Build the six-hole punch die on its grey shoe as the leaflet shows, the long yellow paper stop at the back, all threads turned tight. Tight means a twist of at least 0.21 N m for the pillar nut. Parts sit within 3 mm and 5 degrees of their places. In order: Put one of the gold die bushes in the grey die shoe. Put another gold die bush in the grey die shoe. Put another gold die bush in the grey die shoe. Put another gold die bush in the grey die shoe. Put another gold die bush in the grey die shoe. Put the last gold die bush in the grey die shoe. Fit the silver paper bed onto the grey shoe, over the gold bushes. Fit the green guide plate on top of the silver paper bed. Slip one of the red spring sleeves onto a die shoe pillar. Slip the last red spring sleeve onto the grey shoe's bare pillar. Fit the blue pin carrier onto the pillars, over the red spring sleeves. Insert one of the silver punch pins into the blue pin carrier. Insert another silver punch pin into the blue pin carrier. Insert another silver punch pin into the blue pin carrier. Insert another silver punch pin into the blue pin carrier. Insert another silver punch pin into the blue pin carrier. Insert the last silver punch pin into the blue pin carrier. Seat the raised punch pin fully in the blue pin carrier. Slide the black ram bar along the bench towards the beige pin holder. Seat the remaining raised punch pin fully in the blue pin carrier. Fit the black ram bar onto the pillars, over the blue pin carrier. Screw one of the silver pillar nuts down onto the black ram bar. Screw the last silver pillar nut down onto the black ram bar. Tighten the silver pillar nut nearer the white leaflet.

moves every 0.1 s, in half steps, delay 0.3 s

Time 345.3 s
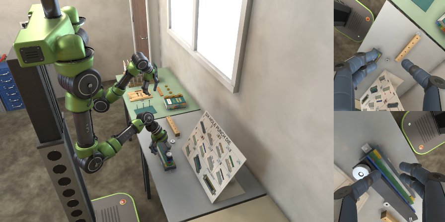C536 R487756512500600500402500520032t500476644i512526646m488526647e412707452 L473702588500600500565500576044t500531645i512470647m488470646e400706567

R514502454t500494502
R497502450
R483502454
R470500460t500504499
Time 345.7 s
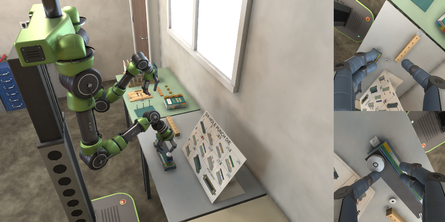C536 R495755513500600501402500519035t500474645i512526646m488526647e415707456 L473702588500600500565500576044t500531645i512470647m488470646e400706567

R466500464t500506499
R482500471t500508498
R507500481t500509498
R533498508t500505499
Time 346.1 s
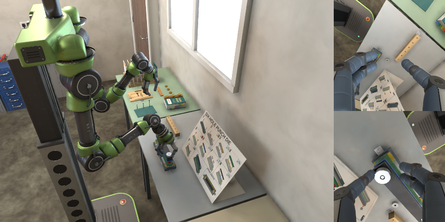C536 R494756505500600500402500520043t500466647i512526646m488526647e411707453 L473702587500600500566500576044t500531645i512470647m488470646e400706567

R545498531t500501500
R537496533t500499500
R521496522
Rt500499500
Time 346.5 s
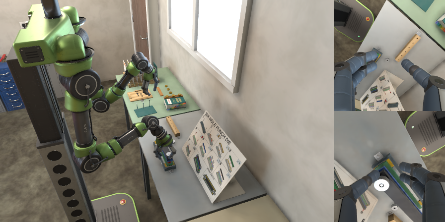C536 R494756502500600500402500520034t500474645i512526646m488526647e409707453 L473702588500600500565500576044t500531645i512470647m488470646e400706567

hold
hold
hold
R491502524
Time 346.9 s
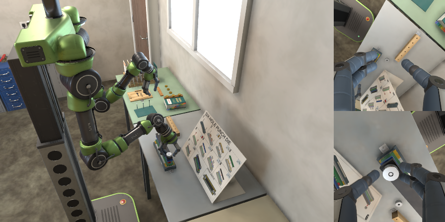C536 R499755507500600500402500520035t500473645i512526646m488526647e414707457 L473702588500600500565500576044t500531645i512470647m488470646e400706567

R482504547
R468502548
R461500531
R473500502
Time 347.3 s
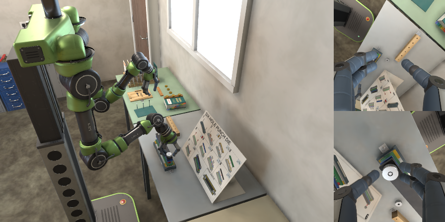C536 R499755507500600500402500520035t500473645i512526646m488526647e415707457 L473702588500600500565500576044t500531645i512470647m488470646e400706567

R493500478
R507500465
R506500456
R495500454498502501500t500502500
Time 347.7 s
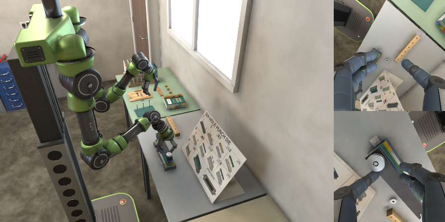C536 R494756514500600500402500520036t500473645i512526646m488526647e415707457 L473702588500600500565500576044t500531645i512470647m488470646e400706567

R483500454t500505500
R470500460t500507499
R461502468t500510499
R448500488t500511498
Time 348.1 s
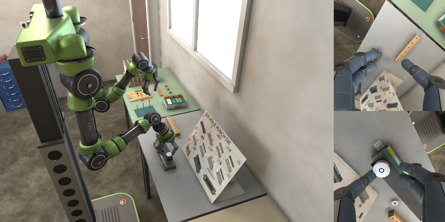C536 R496756509500600500402500519041t500467646i512526646m488526647e413707455 L473702588500600500565500576044t500531645i512470647m488470646e400706567

R442500513t500511498
R460500549
R488500571t500501500
R525500562t500497501
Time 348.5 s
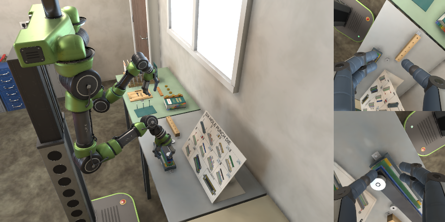C536 R491756503500600500402500520037t500472646i512526646m488526647e408706451 L473702587500600500566500576044t500531645i512470647m488470646e400706567

R548500536t500495501
R550498502
R542498476
R528498461t500494501
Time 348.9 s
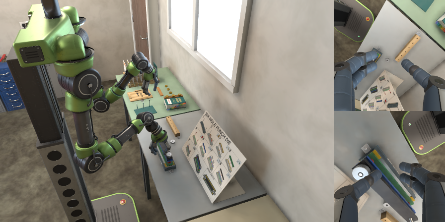C536 R488756513500600499402500520032t500476645i512526646m488526647e413707454 L473702588500600500565500576044t500531645i512470647m488470646e400706567

R514500454
R499502449t500495500
R484502451t500501500
R471500457t500504499
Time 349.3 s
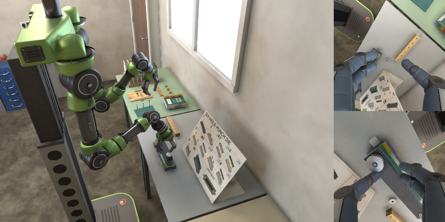C536 R495755512500600500402500519037t500472646i512526646m488526647e414707456 L473702588500600500565500576044t500531645i512470647m488470646e400706567

R460500466t500507499
R447500486t500508499
R441500511t500509499
R459500547t500507499
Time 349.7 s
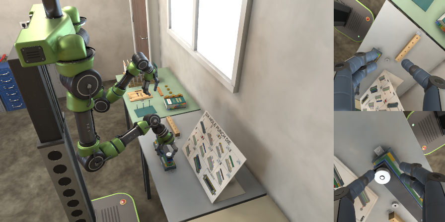C536 R494756505500600500402500520043t500466646i512526646m488526647e411707453 L473702587500600500566500576044t500531645i512470647m488470646e400706567

R488498571
R525498562t500499500
R548500536
R550500502
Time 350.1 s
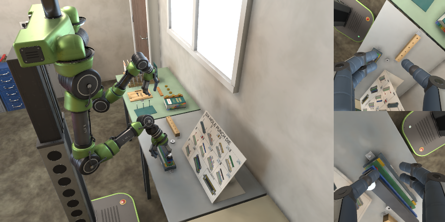C536 R486756506500600500402500520034t500474645i512526646m488526647e408706449 L473702587500600500565500576044t500531645i512470647m488470646e400706567

R542498476t500496501
R527498460t500495501
R514500454t500494501
R497502450
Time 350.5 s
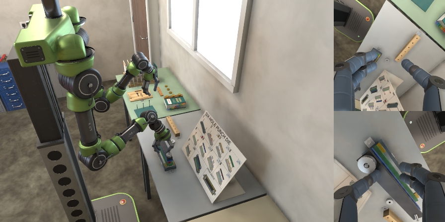C536 R492756514500600500402500520032t500477644i512526646m488526647e414707456 L473702588500600500565500576044t500531645i512470647m488470646e400706567

R484502451
R471500457t500504500
R465500463t500507500
R482500471t500508499
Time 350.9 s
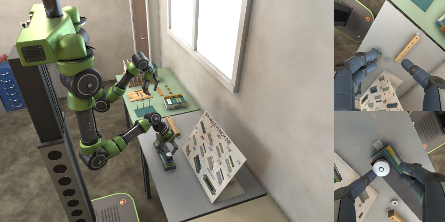C536 R496756508500600500402500519042t500466646i512526646m488526647e412707454 L473702588500600500565500576044t500531645i512470647m488470646e400706567

R507500481t500509499
R533500508t500505499
R546500533t500501500
R538498535t500499500
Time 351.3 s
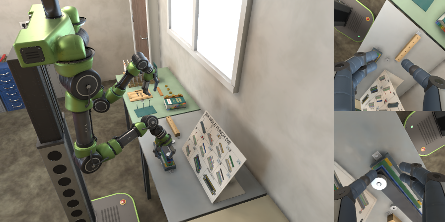C536 R492756503500600500402500520038t500470646i512526646m488526647e408707451 L473702587500600500566500576044t500531645i512470647m488470646e400706567

Rt500498500
hold
hold
hold
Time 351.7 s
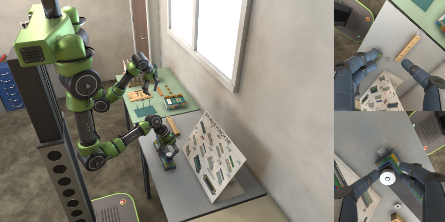C536 R498756506500600500402500520035t500474646i512526646m488526647e414707456 L473702588500600500565500576044t500531645i512470647m488470646e400706567

hold
R493500523
R484500546
R470500547
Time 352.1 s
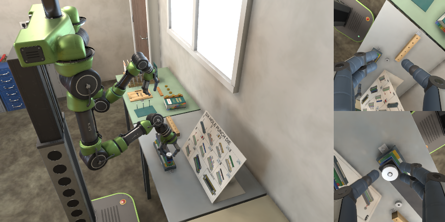C536 R499756507500600500402500520036t500473645i512526646m488526647e414707457 L473702588500600500565500576044t500531645i512470647m488470646e400706567

R462498530
R474498504
R493498481
R507500465
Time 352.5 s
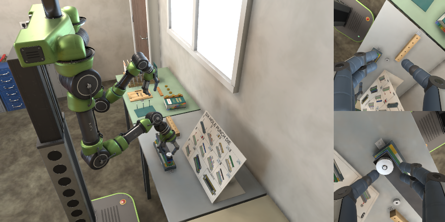C536 R496756513500600500402500520036t500473645i512526646m488526647e416707457 L473702588500600500565500576044t500531645i512470647m488470646e400706567

R506500456t500502500
R495502454
R484500456t500506499
R471500461
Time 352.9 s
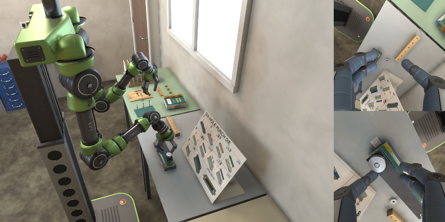C536 R495756512500600500402500519038t500470646i512526646m488526647e415707456 L473702588500600500565500576044t500531645i512470647m488470646e400706567

R466500464t500510498
R483500473t500511498
R508500483t500511498
R534500509t500504499
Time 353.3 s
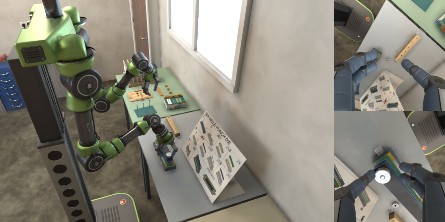C536 R494756505500600500402500520042t500467647i512526646m488526647e411707453 L473702587500600500566500576044t500531645i512470647m488470646e400706567

R546500533t500498500
R538500535t500495501
hold
R505498508
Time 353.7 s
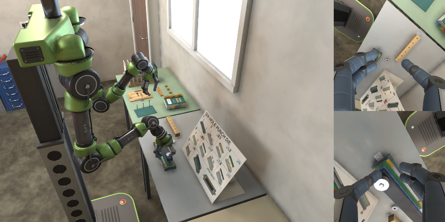C536 R494756502500600500402500520031t500478645i512526646m488526647e409707453 L473702588500600500565500576044t500531645i512470647m488470646e400706567

hold
hold
hold
hold
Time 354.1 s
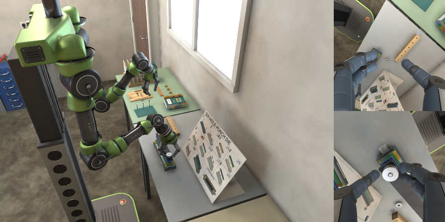C536 R499756507500600500402500520037t500473645i512526646m488528647e414707457 L473702588500600500565500576044t500531645i512470647m488470646e400706567

hold
R499500498
hold
hold
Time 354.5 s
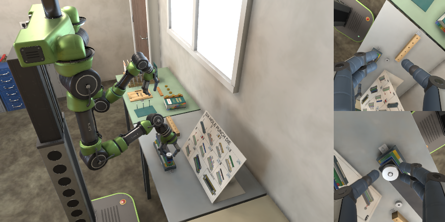C536 R499756507500600500402500520036t500473645i512526646m488526647e415707457 L473702588500600500565500576044t500531645i512470647m488470646e400706567

R499482498t500492500i500508500m500508500
R498466501
R500454507500502500500
R500456519500506500500
R504464545500510500500
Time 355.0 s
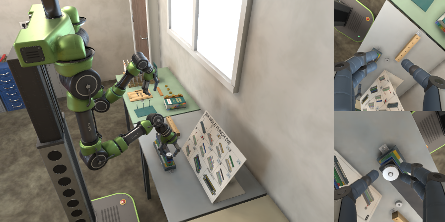C536 R499755507500600500402500520042t500470646i512529646m488529647e415707457 L473702588500600500565500576044t500531645i512470647m488470646e400706567

R507474571500514500500
R509488598500518500500
R509500617500522500500
R511512627500524500500
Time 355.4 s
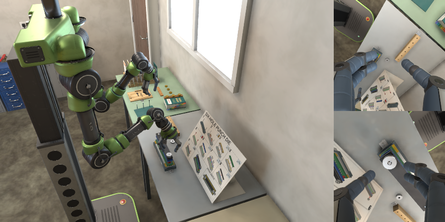C536 R500748512500600500403500524051t500465645i512534646m488534647e419708460 L473702588500600500565500576044t500531645i512470647m488470646e400706567

R510522630500524500500
R509534628502524499500
R509546624502524499500
R509562617502524499500
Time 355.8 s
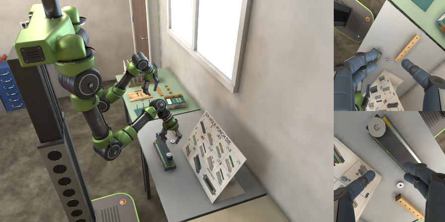C536 R502749529500600500406500535051t500465645i512534646m488534647e427707470 L473702588500600500565500576044t500531645i512470647m488470646e400706567

R509574605500524500500
R508584585500522500500
R506586562502520499500
R502578537502518499500
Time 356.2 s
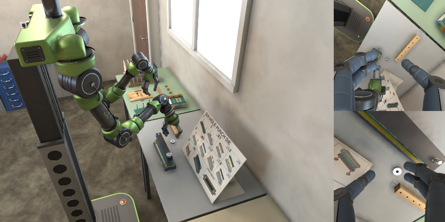C536 R504757549500600500412500547051t500465645i512534646m488534647e437702485 L473702588500600500565500576044t500531645i512470647m488470646e400706567

R500562519502514499500
R499538506
hold
hold
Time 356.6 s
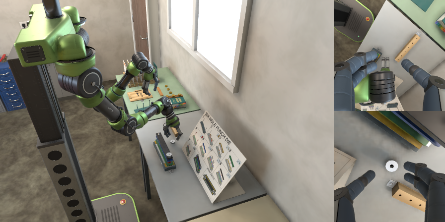C536 R505771560500600499418500557051t500465645i512534646m488534647e444696498 L473702588500600500565500576044t500531645i512470647m488470646e400706567

hold
hold
R497508499t500504500i500496500m500496500
R497518499t500505500i500495500m500495500
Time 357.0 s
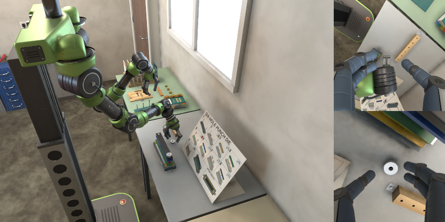C536 R505774560500600500419500559051t500465645i512534646m488534647e445694501 L473702588500600500565500576044t500531645i512470647m488470646e400706567

R497522499t500505500m500495500
R497522499t500505500i500495500m500495500
R498516501t500502500i500499500m500498500
R497512499t500505499i500496499m500496499
Rt500501500i500499500m500499500
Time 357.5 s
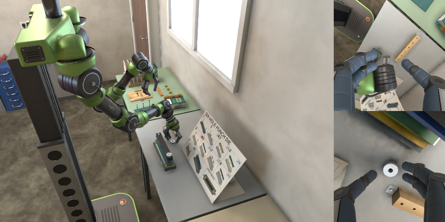C536 R505777560500600500419500559044t500469646i512530646m488530647e446693502 L473702588500600500565500576044t500531645i512470647m488470646e400706567

Rt500504499i500497499m500496499
R499500498t500501500i500500501m500499500
Rt500499500
Ri500500501
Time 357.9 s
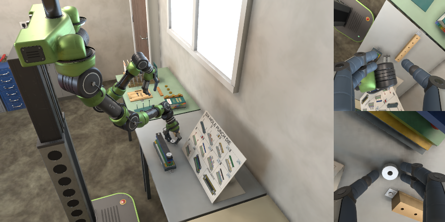C536 R505779560500600500419500559036t500473645i512527646m488527646e446693503 L473702588500600500565500576044t500531645i512470647m488470646e400706567

hold
Rt500504501i500495500m500496501
Ri500494500
Rm500496500
Rt500506500i500494500m500494500
Rt500506500i500494500m500494500
Rt500506500i500494500
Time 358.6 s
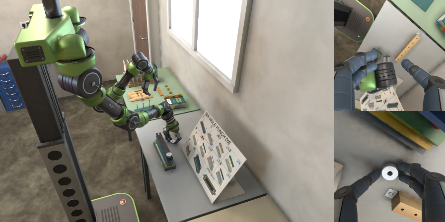C536 R505779561500600500419500559029t500476646i512523647m488523647e446692503 L473702588500600500565500576044t500531645i512470647m488470646e400706567

Rt500502499i500498499m500499499
Rt500505497i500496498m500497498
Rt500509496i500494497m500494497
Rt500510497i500492498m500493498
